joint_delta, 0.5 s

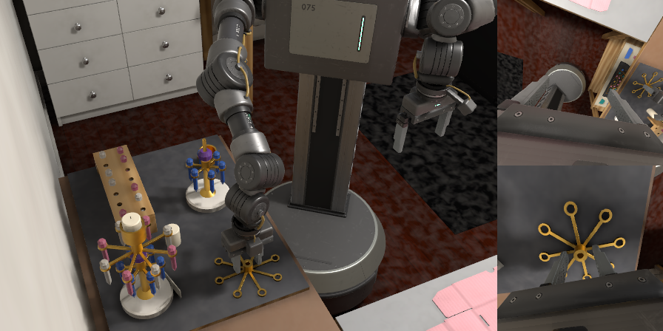R joints 89 -6 -129 43 -61 27 104, 649 -91 40, 0 0 -100, -67 74 0, 46. L joints 140 34 -125 128 -62 29 -139, 420 249 312, 0 0 -100, 67 -74 0, 110. Torso joints 686. Base. Camera 1465 125 1116, -72 -19 -67, -25 97 0

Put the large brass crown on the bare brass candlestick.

R493497496490504501497468 B500500500
